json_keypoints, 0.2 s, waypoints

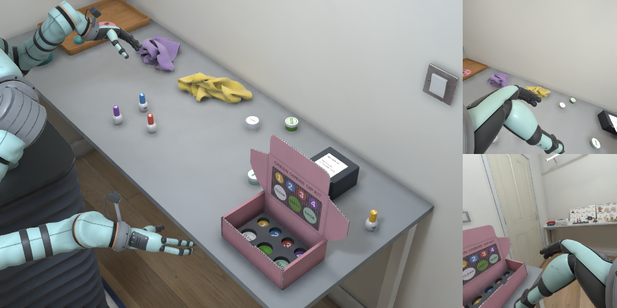R 217 -469 981, 84 7 -53, 16 -98 13, 81, tips 13 -10 103, 18 89 104, 3 90 105. L 445 74 1120, 36 -72 -59, -77 -59 25, 76, tips 13 5 104, 18 -83 106, 3 -84 105. Base. Camera -257 -1289 2070, 46 59 -67, 79 -61 0
{"right": {"points": [115.5, -477.7, 1045.4, 208.4, -419.8, 975.1, 224.9, -518.2, 987.8], "thumb": [12.6, -10.3, 103.3], "index": [17.8, 89.0, 104.3], "middle": [3.4, 89.6, 105.3]}, "left": {"points": [401.5, 159.9, 1191.3, 407.7, 45.3, 1131.9, 481.3, 101.7, 1108.0], "thumb": [12.9, 4.9, 104.3], "index": [17.7, -82.8, 105.5], "middle": [3.4, -84.1, 105.3]}, "base": [0.0, 0.0, 0.000]}

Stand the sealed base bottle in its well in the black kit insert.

{"right": {"points": [115.3, -476.4, 1046.2, 208.2, -418.6, 975.8, 224.7, -517.0, 988.7]}, "left": {"points": [423.5, 201.8, 1131.6, 442.0, 112.7, 1048.0, 488.9, 148.7, 1041.2], "thumb": [12.9, -16.1, 104.7], "index": [17.8, -64.9, 105.6], "middle": [3.4, -64.7, 105.3]}}
